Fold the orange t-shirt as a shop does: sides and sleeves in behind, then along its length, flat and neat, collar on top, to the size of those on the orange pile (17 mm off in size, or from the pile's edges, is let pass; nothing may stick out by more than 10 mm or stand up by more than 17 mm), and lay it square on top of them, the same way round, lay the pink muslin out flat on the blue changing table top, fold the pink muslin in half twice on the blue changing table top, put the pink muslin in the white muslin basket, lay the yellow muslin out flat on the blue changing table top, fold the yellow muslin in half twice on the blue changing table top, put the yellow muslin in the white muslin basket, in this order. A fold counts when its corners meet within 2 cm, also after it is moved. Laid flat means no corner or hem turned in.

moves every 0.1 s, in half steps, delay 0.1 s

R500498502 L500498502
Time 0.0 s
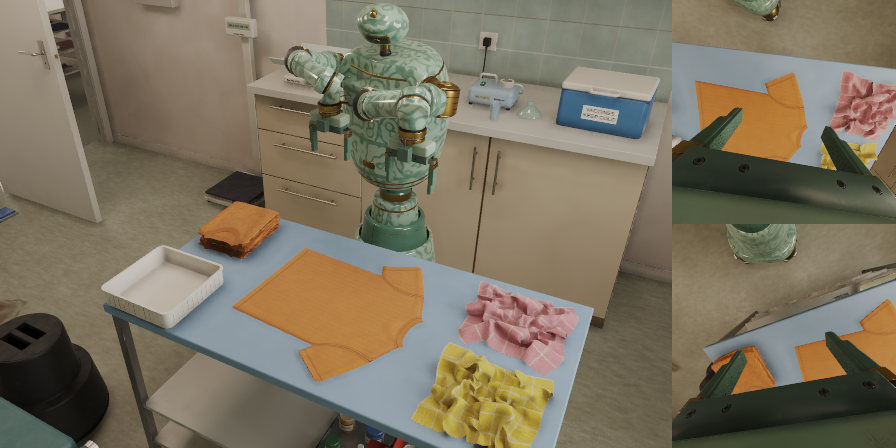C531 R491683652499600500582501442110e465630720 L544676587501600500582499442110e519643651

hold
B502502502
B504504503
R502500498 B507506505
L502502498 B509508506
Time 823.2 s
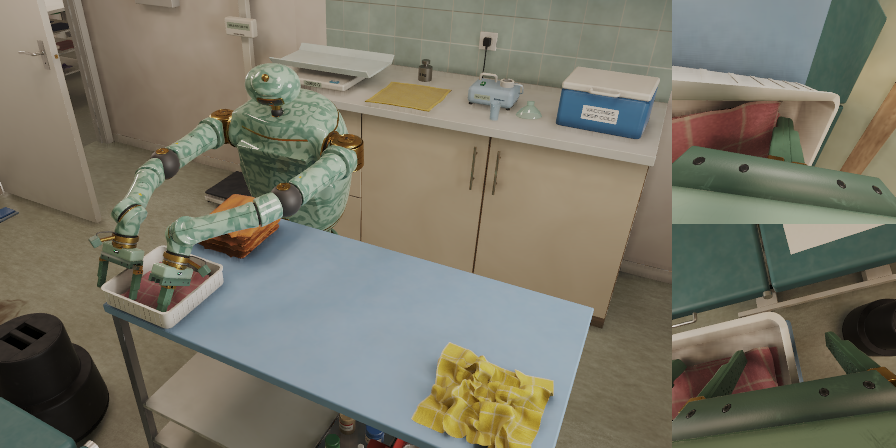C531 R346743564479589460412500548110e363691658 L382744542472581449461442429000e460694605

hold
R500504500
hold
R500504500
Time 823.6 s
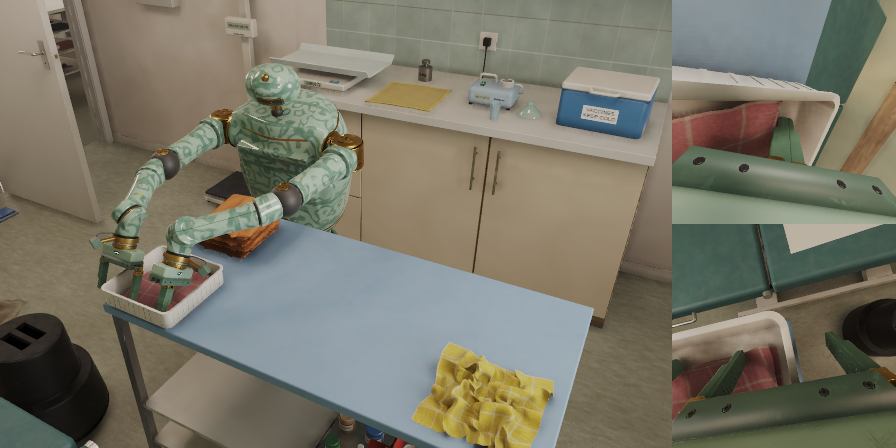C531 R346744564479589460412500548110e363692658 L382744542472581449461442429000e460694605

hold
hold
hold
L504510500
hold
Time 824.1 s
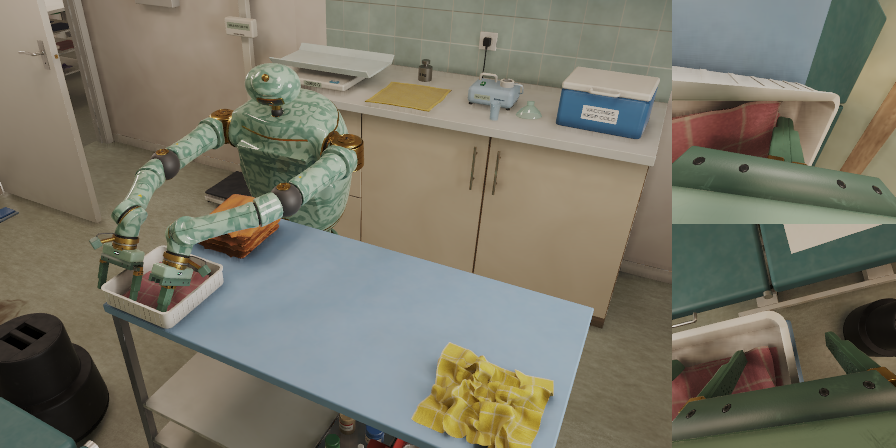C531 R347744564479589459412501548110e363692658 L382744542472581449461442429000e460694605

hold
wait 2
R498504502
R494504504
R492502504
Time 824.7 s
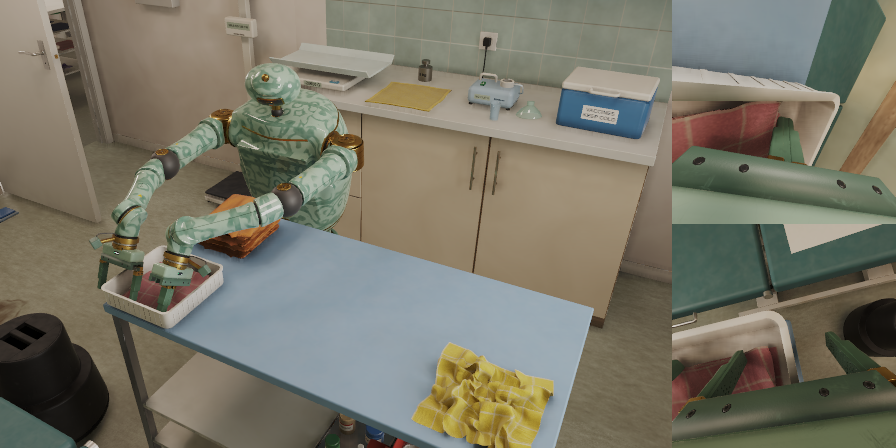C531 R346744564479589459412501548110e363692658 L382744542472581449461441429000e461694605

R492502506502500502500
R492504506
R492504506
R490502506 L504508498
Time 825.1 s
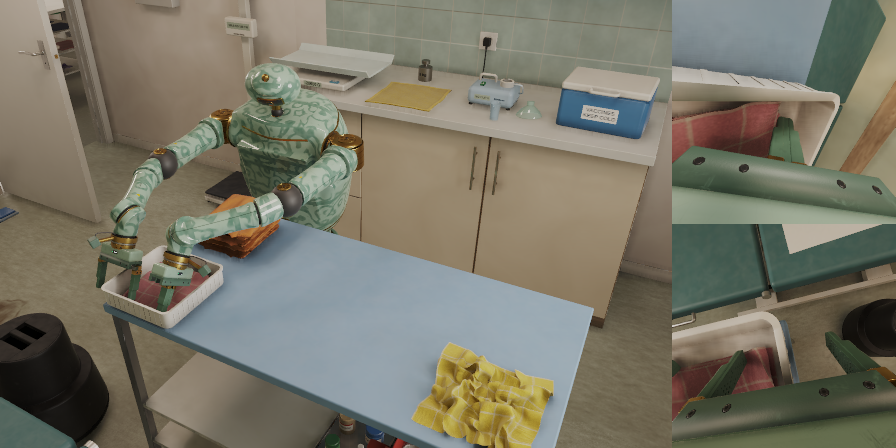C531 R345744565479589459412501548110e360692660 L382744542472581449461441429000e461694605

R488502506
R490504504 L504510498
R492502504
R492504504
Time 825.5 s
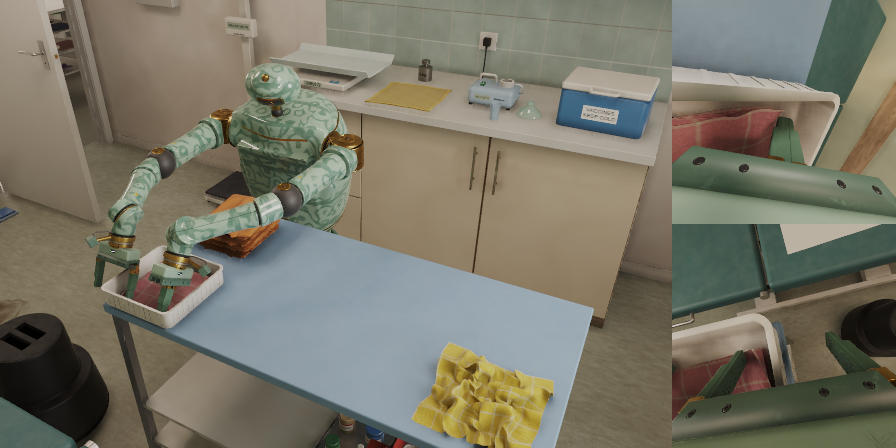C531 R343744566479589459412501548110e359692660 L382744542472581449461442429000e461694605

R494504504
hold
hold
hold
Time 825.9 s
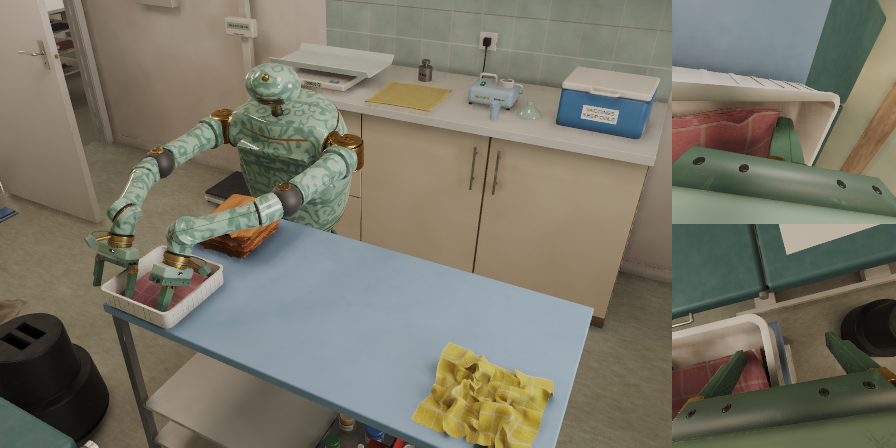C531 R342744566479589459412501548110e358692661 L382744542472581449461442429000e460694605

hold
R494502502
R492502502
R492504502
R492504502
R492502502
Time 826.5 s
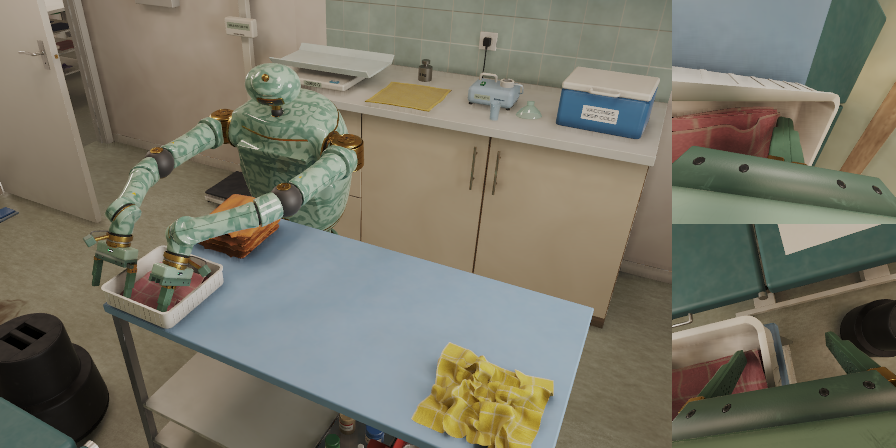C531 R341744567479589460412501548110e358692661 L382744542472581449461442429000e461694605

R492502502
R492504502
R492504502
hold
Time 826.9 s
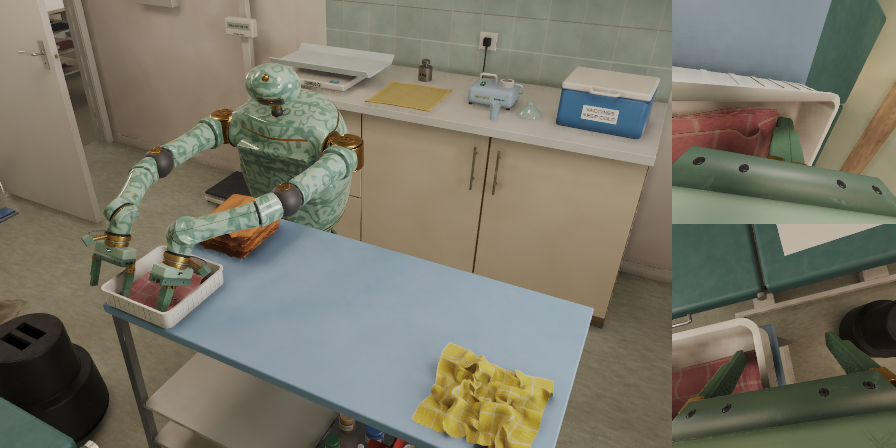C531 R340744567479589460412501548110e357692661 L382744542472581449461442429000e460694605

hold
hold
R500482502
R502464504
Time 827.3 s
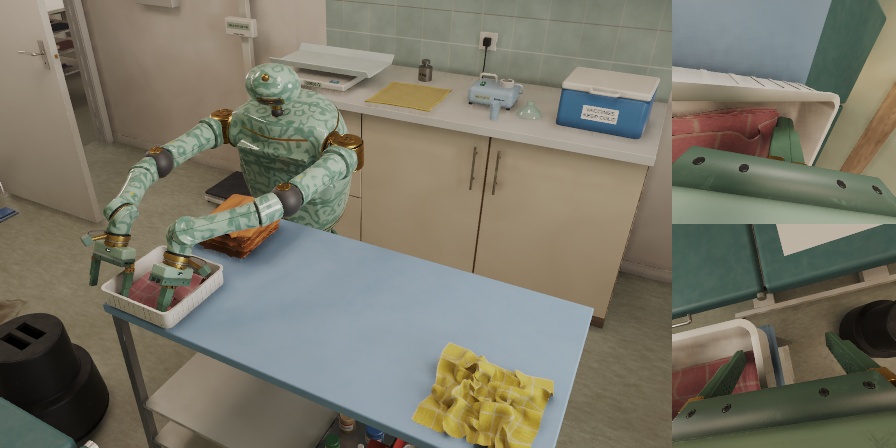C531 R340744567479589460412501548110e357692661 L382744542472581449461442429000e460694605

R506452506
R510454510 L502508500
R512458512502500500500
R514460516504500498500
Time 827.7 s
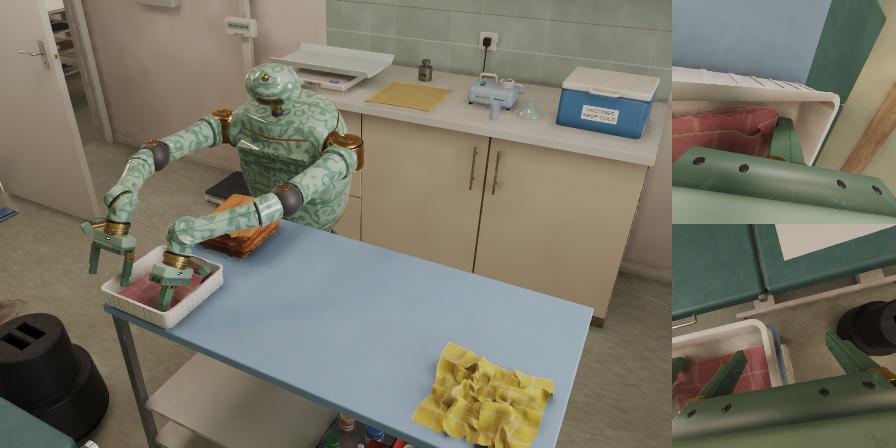C531 R341734569478589460412500548110e354687663 L382744542472581449461442429000e460694605

R520464522506500498500
R520468526506500498500 L504510500
R512482518
hold
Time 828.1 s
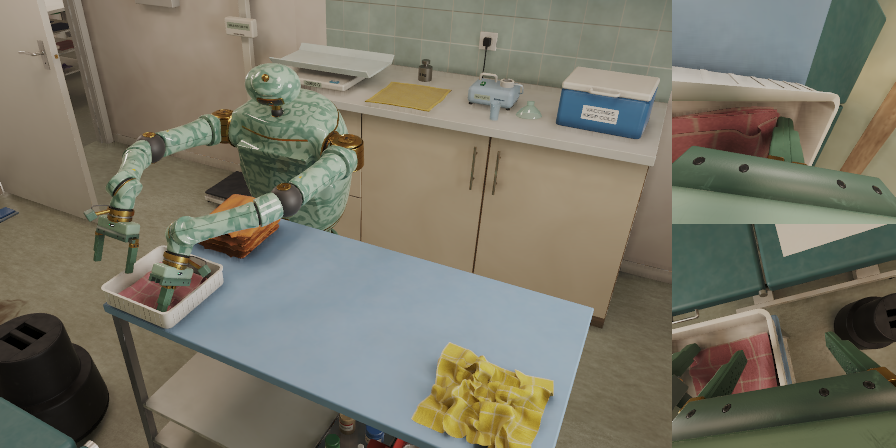C531 R344727573479590463412499548110e351681666 L382744542472581449461442429000e461694605

hold
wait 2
L506508498
L508506498
L510506498
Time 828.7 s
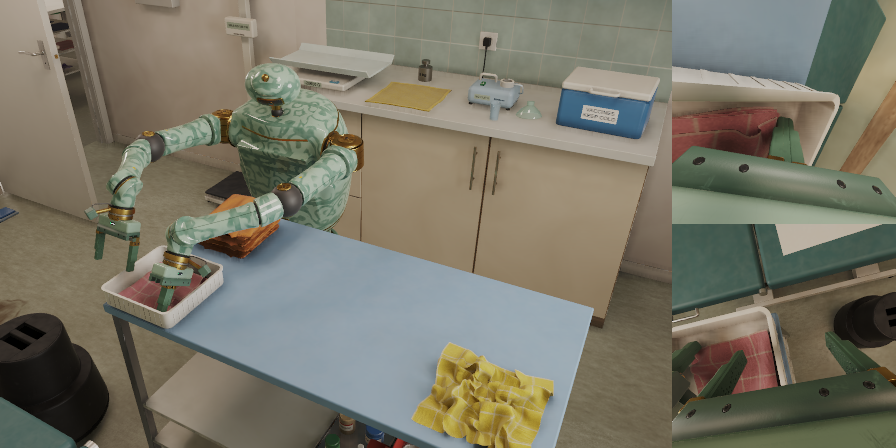C531 R345727574479591463412499548110e351681666 L382744542472581449461442429000e461694605

L512506498
L514506500
L514506500
L512506498
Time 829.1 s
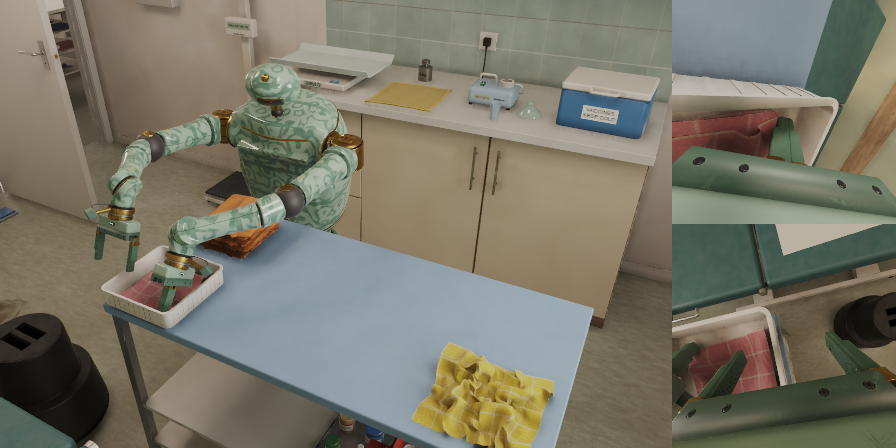C531 R345727574479591463412499548110e351681666 L383744542472581449461442429000e463694603

L512506498
hold
L506504500
hold
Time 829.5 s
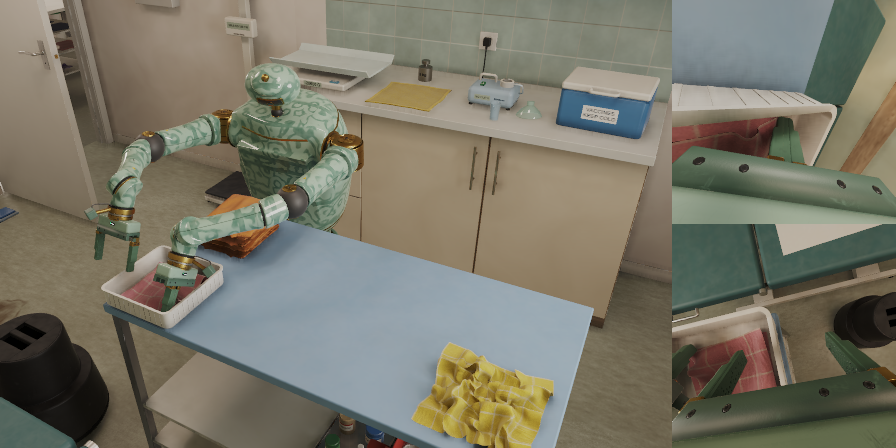C531 R345727574479591463412499548110e351681666 L385744541472581449461442429000e465694602

hold
L502482500
L502464500
L500454508
L502456518502500498510
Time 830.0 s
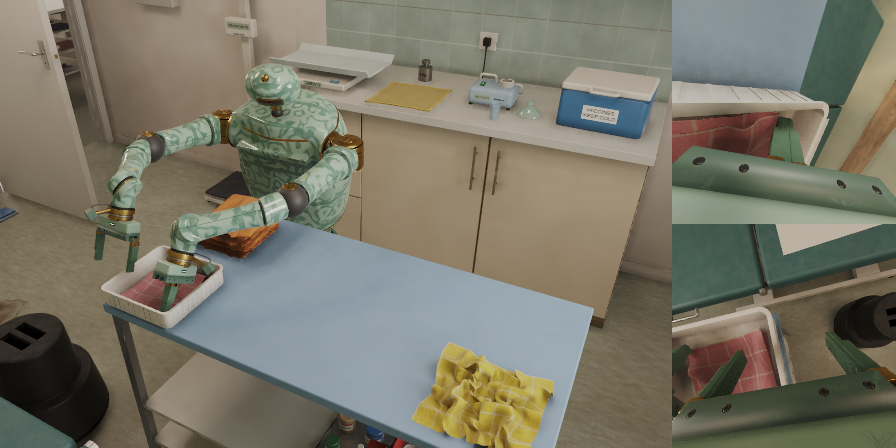C531 R345727573479591463412499548110e351681666 L385740541472582449461442428000e465692602

L504458526506500496507
L504462530510500494506
L506466534512500494500
L506470540514500494503
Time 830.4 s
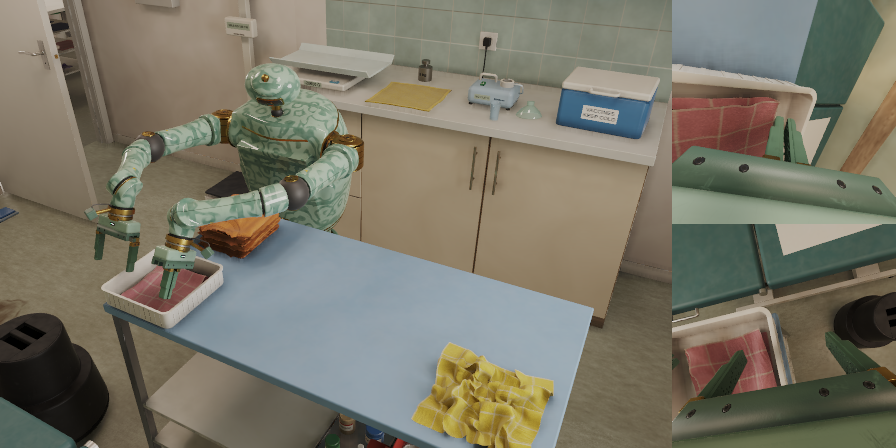C531 R345727573479591463412499548110e351680666 L386732546475584452460446426008e466686601

R502498502 L510474546514500492500
L510478548512500492500
L508486532508500494500
hold
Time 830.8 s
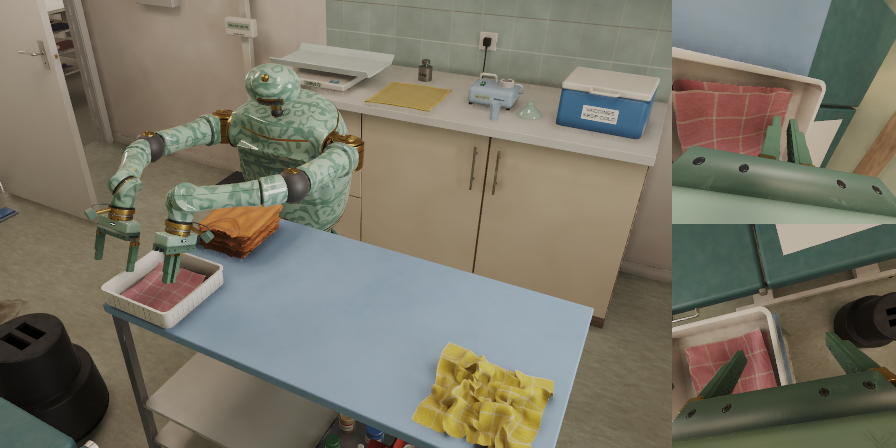C531 R345727574479591463412499548110e351680666 L387726555479589460458455421011e467680601

hold
hold
L500512502500500500503
L498524504502500500496
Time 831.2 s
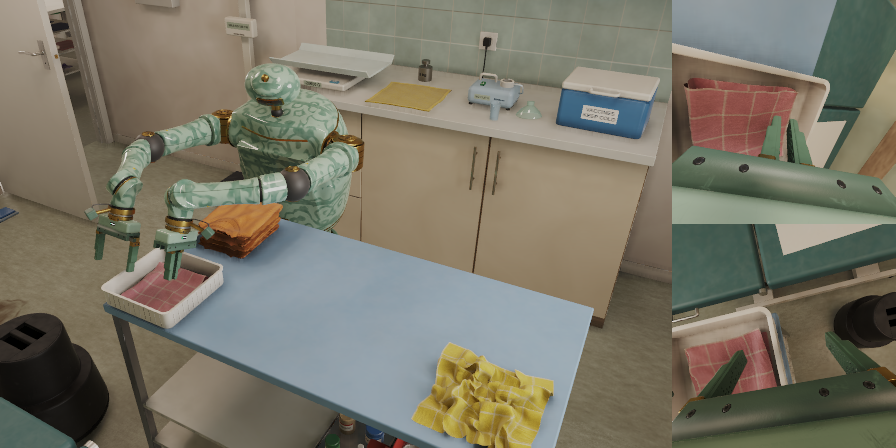C531 R345727574479591463412499548110e351680666 L388726556480590462457457421011e467680602

L498536504
L500542502502500500495
L500544502502500500500
L502544502502500500500
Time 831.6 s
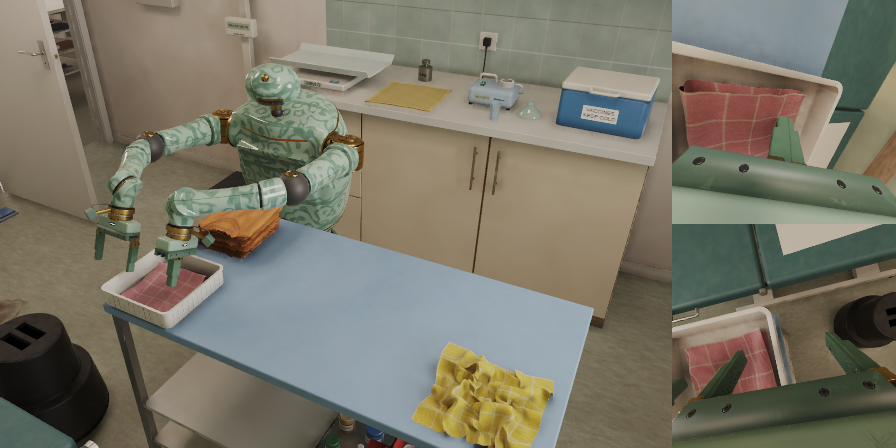C531 R345727574479591463412499548110e351680666 L387733556480591463457458420000e466684601

L500538504
L502528504
L502514502
L502504500
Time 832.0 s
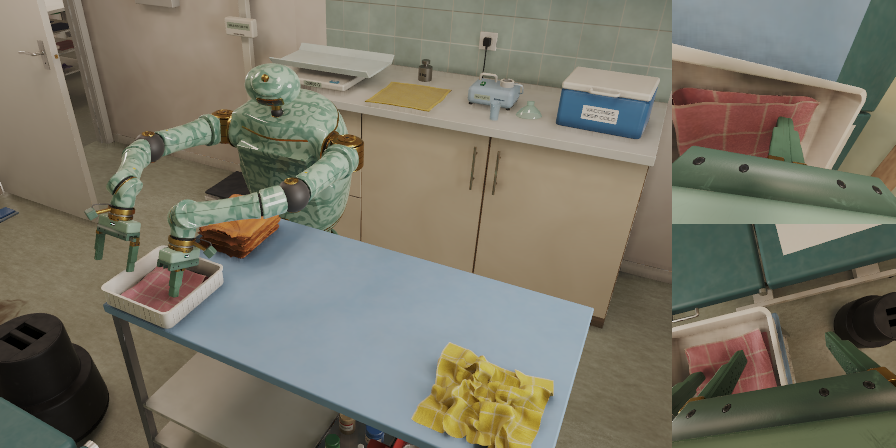C531 R345727574479591463412499548110e351680666 L387741557480591464457459420000e466688601

hold
hold
L500500502
L500502502
L500502500
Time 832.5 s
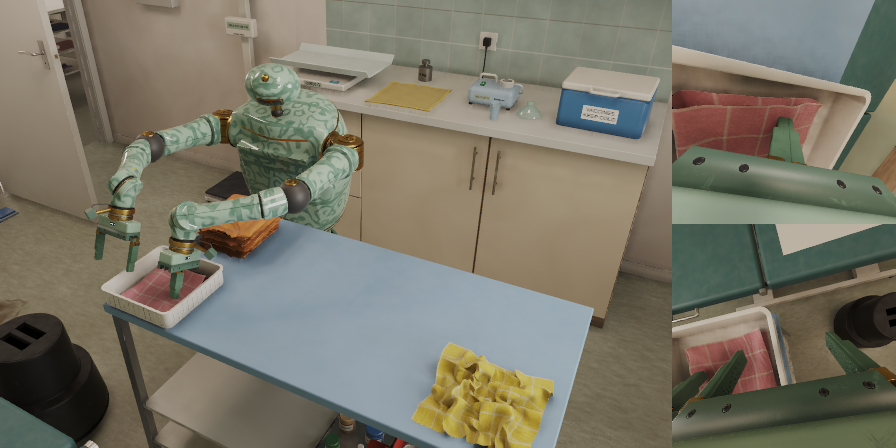C531 R345727574479591463412499548110e351680666 L387742557480591464457459420000e467689601

L500502500
L502504502
L502504502
hold
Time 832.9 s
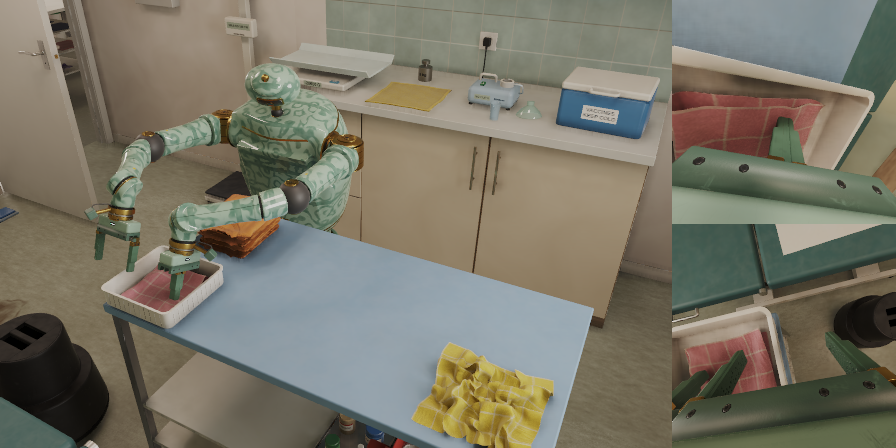C531 R345727574479591463412499548110e351680666 L387743557480591464457459420000e466689601

L500502502
L500504502
L500504500
L500504500
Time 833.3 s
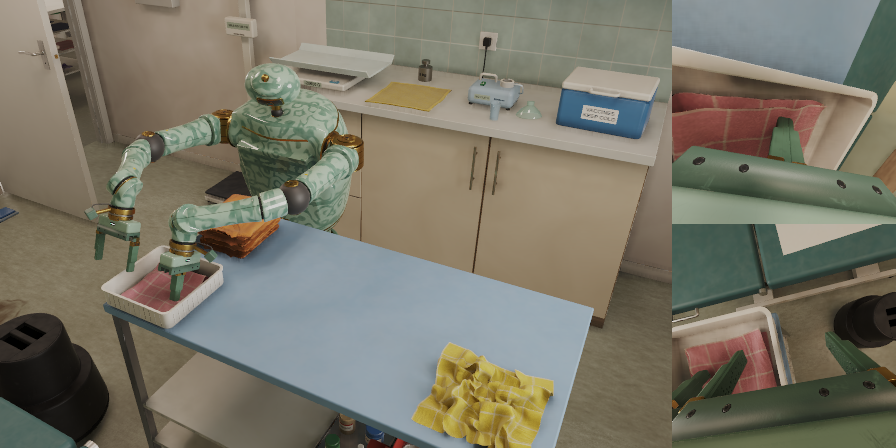C531 R345727574479591463412499548110e351680666 L387744557480591464457459420000e466690601

L502504502
hold
hold
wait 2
L500504502502500500500
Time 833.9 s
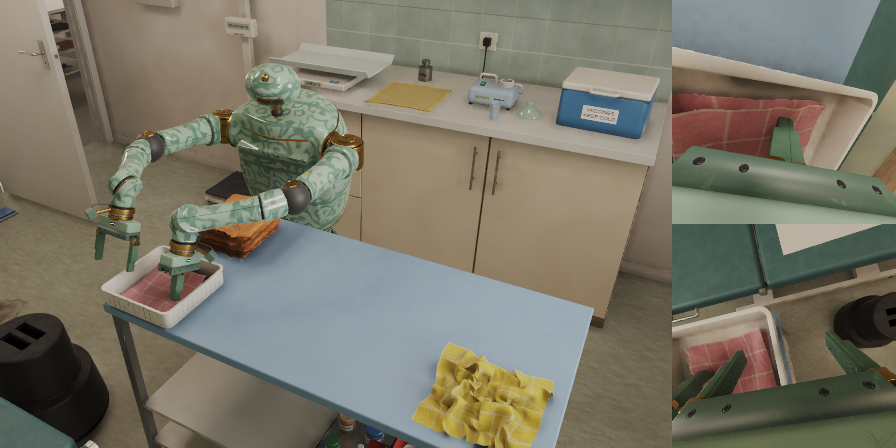C531 R345727574479591463412499548110e351680666 L387744557480591464457458420000e467690601

L502504504502500498500
L502504506
L504504506
L504504508
